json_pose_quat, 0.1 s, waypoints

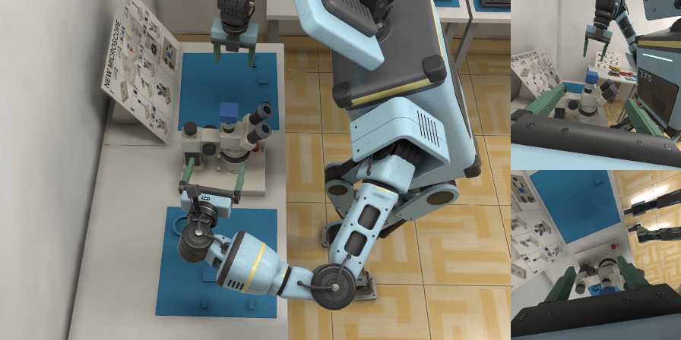R 429 -76 333, 3 0 -100, -99 13 -3, 75. L 462 246 312, -17 -98 -7, -98 17 -1, 110. Base. Camera 370 1084 1585, 0 -55 -84, -100 -1 1
{"right": {"position": [0.429, -0.076, 0.333], "rotation": [0.012, -0.658, 0.753, -0.012], "gripper": 0.075}, "left": {"position": [0.462, 0.246, 0.312], "rotation": [0.520, 0.469, -0.563, 0.439], "gripper": 0.110}, "base": [0.000, 0.000, 0.000]}

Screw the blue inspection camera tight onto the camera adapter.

{"done": true}
